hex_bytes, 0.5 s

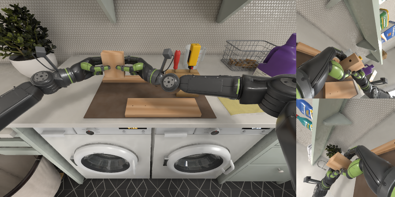R -112 228 467, -100 -5 -2, -2 -1 100, 30, tips 15 24 124, 24 68 125, 6 68 125, -10 40 60, -21 40 54. L -160 228 465, 100 -1 0, 0 0 -100, 30, tips 15 -24 124, 22 -69 125, 5 -69 125, -10 -43 56, -22 -42 51. Base. Head 0 41. Camera 438, 0 66 75, 100 0 0

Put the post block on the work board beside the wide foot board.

800800800800800800D848008008008008008008008008008028107E37F98117E98008008008008008008917D1A1B88981369A8427FD6B084880280A8167FD80D81A800800800800800
